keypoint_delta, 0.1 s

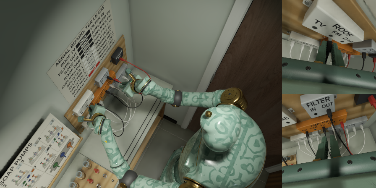R -117 1166 585, -59 71 38, 54 -1 84, 8. L -279 1198 464, -42 63 65, 42 -50 76, 14. Base. Camera 1593, -2 91 42, 100 2 0

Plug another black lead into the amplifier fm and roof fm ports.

R500500500497500497502500504 L493500504493506490505492511 B500500500
